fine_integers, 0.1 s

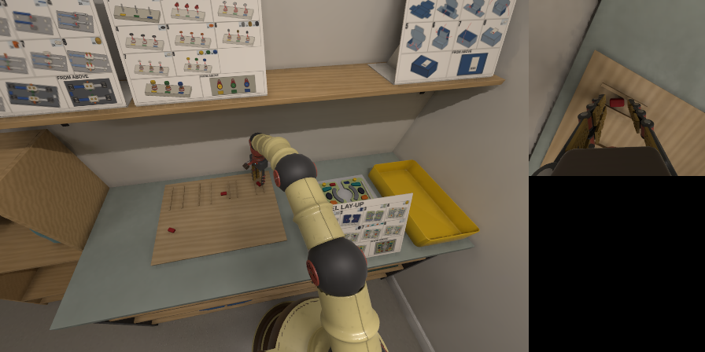R 715 369 55, 0 0 -100, -60 -80 0, 44. Base. Camera 56 212 904, 63 12 -77, 19 -98 0
71508,36913,5481,29806,-9908,-12,4397,0,0,0

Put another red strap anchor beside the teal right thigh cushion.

71331,37035,4643,29750,-10033,-24,4397,1,2,-2
